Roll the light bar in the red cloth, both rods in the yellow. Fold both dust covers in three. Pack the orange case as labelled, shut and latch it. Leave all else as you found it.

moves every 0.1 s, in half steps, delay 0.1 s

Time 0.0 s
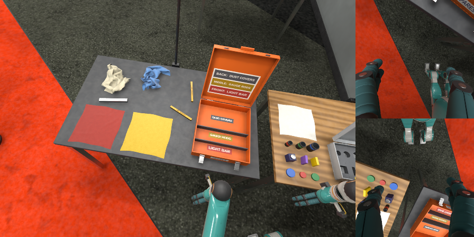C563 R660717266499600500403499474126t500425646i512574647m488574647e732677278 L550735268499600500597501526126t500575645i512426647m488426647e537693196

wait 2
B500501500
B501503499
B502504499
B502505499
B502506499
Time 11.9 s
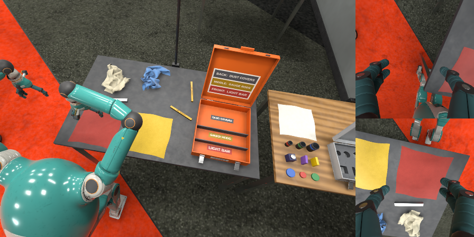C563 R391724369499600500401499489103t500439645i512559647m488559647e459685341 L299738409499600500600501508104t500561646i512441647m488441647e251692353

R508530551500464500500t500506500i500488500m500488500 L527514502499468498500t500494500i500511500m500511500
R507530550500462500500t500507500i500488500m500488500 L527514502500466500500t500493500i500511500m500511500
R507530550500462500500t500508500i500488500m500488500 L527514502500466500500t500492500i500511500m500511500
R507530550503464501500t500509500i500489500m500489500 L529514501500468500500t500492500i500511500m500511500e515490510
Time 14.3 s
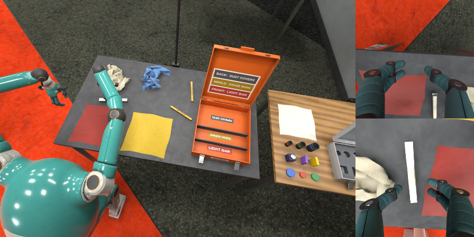C563 R400759428500600500500500400052t500465646i512534647m488534647e432712361 L331753410500600500516500599040t500529645i512473646m488473646e271687366

R500516504t500501500
R500532507t500505499i500496499m500496499
R500540507t500502500i500498500m500498500
R502538508t500506499i500495500m500495500e492514502
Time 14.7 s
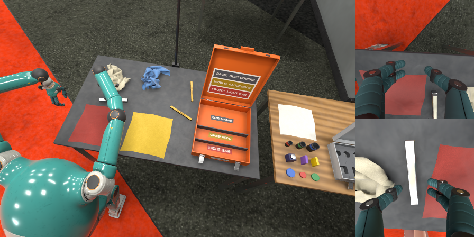C563 R400763428500600500500500400051t500466646i512534646m488534646e432714361 L331753410500600500517500599040t500529645i512473646m488473646e271687366

R502540508t500499500i500499500m500500501e492514502 Le501496497
R500536507500500500500t500499500
R502528503i500501500m500501500
R500500504
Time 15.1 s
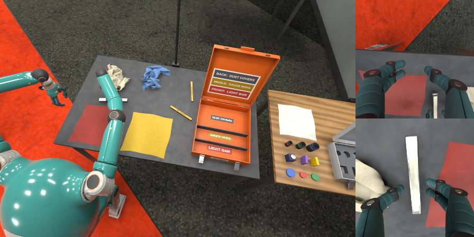C563 R400772430500600500500500400046t500468645i512531646m488532647e430718362 L331754410500600500517500599040t500529645i512473646m488473646e271687366

hold
hold
R500502500
R500506500
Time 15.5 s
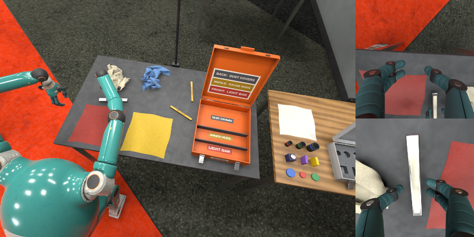C563 R400772430500600500500500400047t500468645i512531646m488532647e430718362 L331753411500600500517500599040t500529645i512473646m488473646e271687366

R502508499
R500510500
R500512500
R499512498
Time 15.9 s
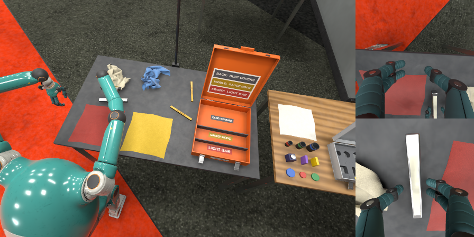C563 R400774430500600500500500400047t500468645i512531646m488532647e431719362 L331753410500600500517500599040t500529645i512473646m488473646e271687366

R502512499
R500512500
R500512500
hold
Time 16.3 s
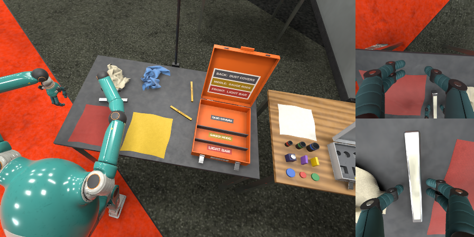C563 R400776430500600500500500400047t500468645i512531646m488532647e431720362 L331753410500600500517500599040t500529645i512473646m488473646e271687366

hold
R500500500
hold
Rt500503500i500497500m500497500
Rt500505500i500495500m500495500
Rm500495500
Rt500505500i500496500m500495500
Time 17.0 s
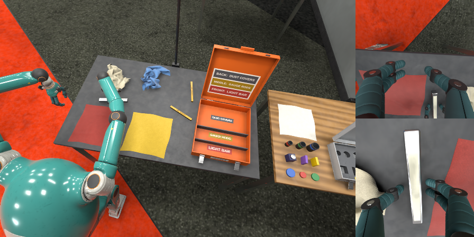C563 R400777430500600500500500400041t500471645i512528646m488529647e431721362 L331753410500600500517500599040t500529645i512473646m488473646e271687366

Rt500505500i500496500m500495500
Ri500496500m500495500
Rt500504500i500496500m500495500
Rt500504500i500496500m500495500
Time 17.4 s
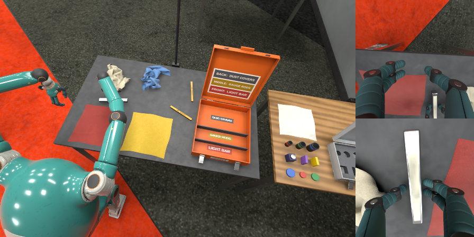C563 R400777430500600500500500400031t500476645i512524646m488524647e431721362 L331753410500600500517500599040t500529645i512473646m488473646e271687366

Rt500504500i500496500m500495500
Rt500504500i500496500m500500499
Rt500499500i500496500m500501500
Rt500503499i500499500m500497499
Rt500508497i500495498m500492498
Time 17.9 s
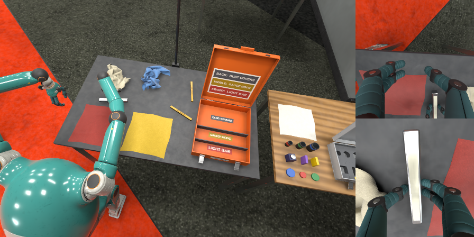C563 R400777430500600500500500400025t500478646i512520647m488521647e431721362 L331753410500600500517500599040t500529645i512473646m488473646e271687366

Rt500513495i500492497m500489497
Rt500513495i500491497m500489497
hold
Rt500512496
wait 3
R498482497
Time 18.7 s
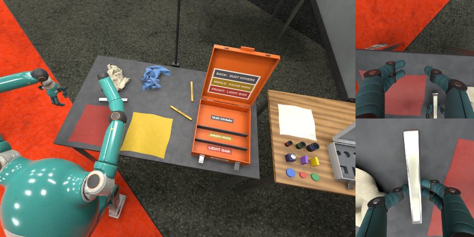C563 R400777430500600500500500400022t500480645i512519646m488519646e431721362 L331753411500600500517500599040t500529645i512473646m488473646e271687366

R497466495
R496460489
R491466482
R484474470498504501500
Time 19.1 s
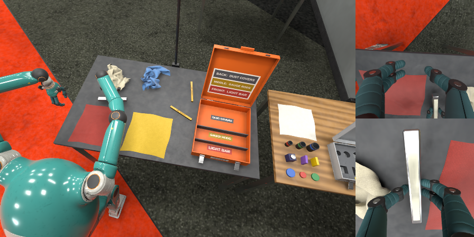C563 R400772429500600500500500400022t500480645i512519646m488519647e433718362 L331753411500600500517500599040t500529645i512473646m488473646e271687366

R481484458498508501500
R480492447500510500500e545486489
R476496442500510500500
R474496438500510500500
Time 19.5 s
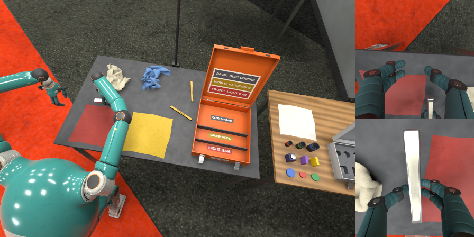C563 R395768419500600500495500400022t500480645i512519646m488519647e442715359 L331753411500600500517500599040t500529645i512473646m488473646e271687366

R473498439500510500500
R473498439498510501500
R475500440497510499500
R478502443499510498500e515492493
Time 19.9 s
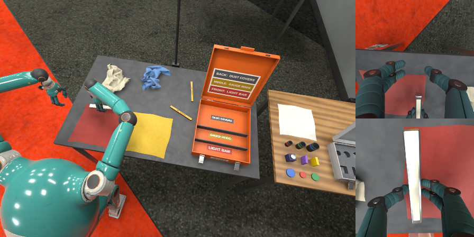C563 R390768407499600500488500401022t500480645i512519646m488519647e447714358 L331753411500600500517500599040t500529645i512473646m488473646e271687366

R478504448500510500500e511490496
R480510456
R485518464
R489522474
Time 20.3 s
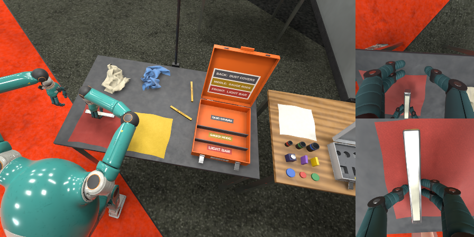C563 R385769396500600500482500402022t500480645i512519646m488519647e450713357 L331753410500600500517500599040t500529645i512473646m488473646e271687366

R492524479
R494516487
hold
hold
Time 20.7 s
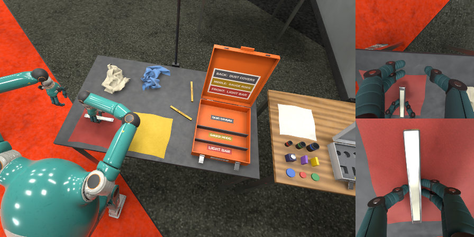C563 R383774391499600500482500402022t500480645i512519646m488519647e451715357 L331753411500600500517500599040t500529645i512473646m488473646e271687366

hold
R500500500
R500504500
R500508500
R500508500
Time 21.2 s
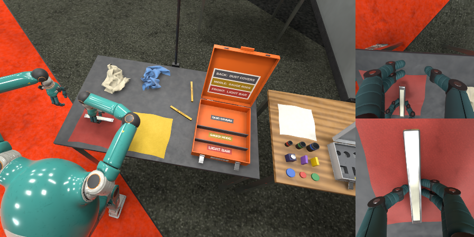C563 R383774391499600500482500402022t500480645i512519646m488519647e451716357 L331753411500600500517500599040t500529645i512473646m488473646e271687366

R501508502
R501508502499502498500
R500508500
R500506500
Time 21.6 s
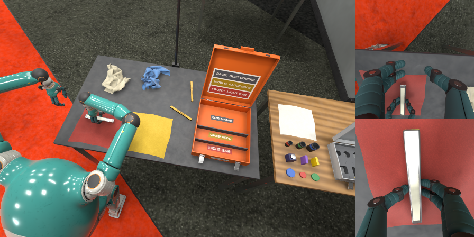C563 R383776391500600499481499402022t500480645i512519646m488519647e450717357 L331753411500600500517500599040t500529645i512473646m488473646e271687366

R500508500
R500508500
R500506500
R500498500
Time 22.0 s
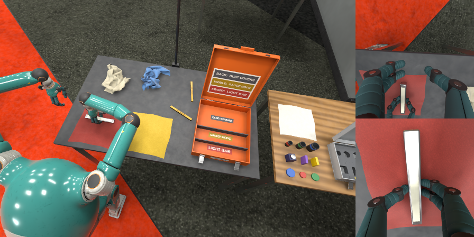C563 R383777391500600500481500402022t500480645i512519646m488519646e450718357 L331753410500600500517500599040t500529645i512473646m488473646e271687366

hold
hold
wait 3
R502500499t500506498i500495498m500494498
Rt500501500i500499500m500499500
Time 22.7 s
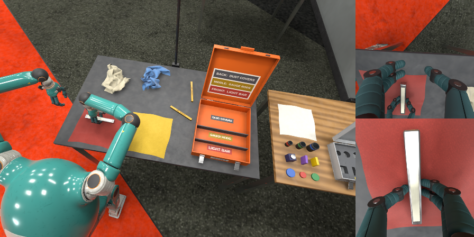C563 R383777391500600499481499402022t500480645i512519646m488519647e450718357 L331753411500600500517500599040t500529645i512473646m488473646e271687366

R500500500t500499500i500502500m500502500
Rt500497500i500503500m500503500
Rt500496500i500504500m500504500
Rt500494500i500505500m500506500
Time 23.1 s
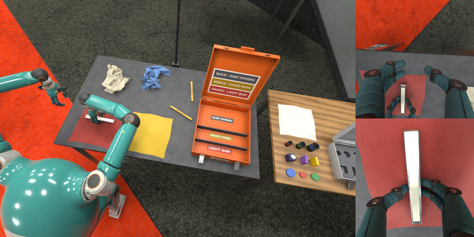C563 R383777391500600499481499402028t500477645i512522646m488522647e450718357 L331753411500600500517500599040t500529645i512473646m488473646e271687366

hold
Ri500503500
hold
hold
Ri500501500
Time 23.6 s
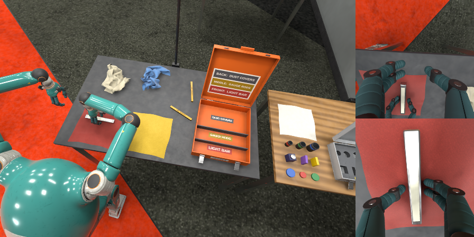C563 R383777391500600499481499402038t500472645i512527646m488527647e450718357 L331753410500600500517500599040t500529645i512473646m488473646e271687366

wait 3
R502482499502500499500 L510504501t500499500
R503464501 L522510501500502500500t500492498i500506499m500506499
R507458503 L529512501500504500500t500497500i500503500m500503500
R511466507501500502500 L532514502t500493499i500505499m500505499
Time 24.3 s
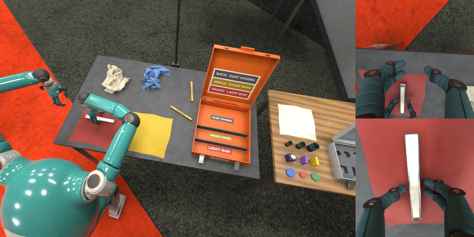C563 R384773391500600500481500402038t500472645i512527646m488527647e450716357 L333754411500600500517500599037t500527645i512473646m488473646e273687367

R520478514 L540516501t500485495i500512497m500512497
R527488518 L548520502t500498500i500502500m500502500
R535496523 L553524503t500505502i500497501m500497501
R540502527 L556526504i500494502m500494502
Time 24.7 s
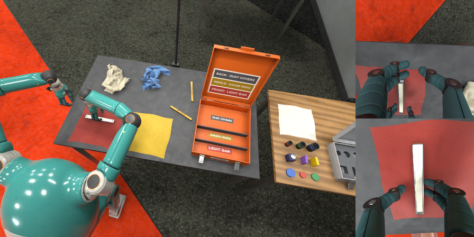C563 R388768394500600501481501402038t500472645i512527646m488527647e453714355 L341758411500600500518500598016t500516642i512482644m488482644e279688371

R540504527 L558526503
R540504527 L556526504
R540504527 L556524504e550504514
R541504529 L558524503
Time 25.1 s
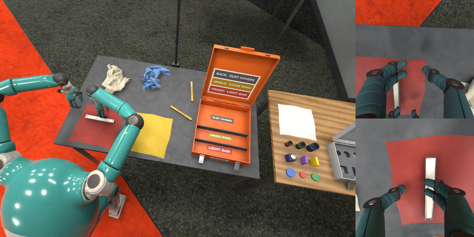C563 R396769400500600501481501402038t500472645i512527646m488527647e456715354 L353763412499600500518500598031t500525645i512477646m488477646e290690375

R541502529 L558524503
R539502526e512496493 L553526503
R524502516 L533516501
hold
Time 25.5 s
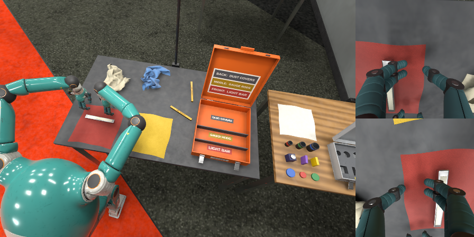C563 R405769406500600501481501402038t500472645i512527646m488527647e459715353 L365769412499600500518500598031t500525645i512477646m488477646e301693378

L500498500
hold
hold
hold
R499514498t500501500i500499500m500499500 L499514498
